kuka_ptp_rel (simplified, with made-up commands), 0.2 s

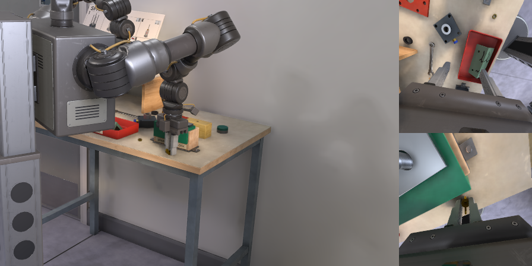R joints 107 0 -125 114 -52 3 11, 414 -48 15, 0 0 -100, 14 -99 0, 16. L joints 127 43 -116 135 -72 18 111, 398 283 175, 0 0 -100, -92 -39 0, 70. Torso joints 665. Base. Camera -547 -1455 649, 58 75 -32, 80 -59 7

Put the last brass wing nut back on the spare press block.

R: PTP_REL {A1 0.60, A2 0.19, A3 0.40, A4 0.41, A5 -0.19, A6 0.46, A7 0.24}
R: GRIP(0.8)
